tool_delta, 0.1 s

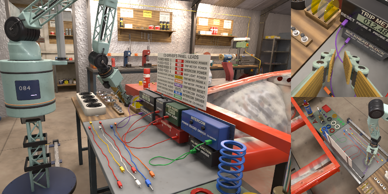R -131 323 1302, 38 79 49, 80 -1 -60, 22. Camera 483, 0 23 97, 100 -1 0

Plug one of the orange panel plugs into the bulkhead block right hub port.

R464507486514500485500
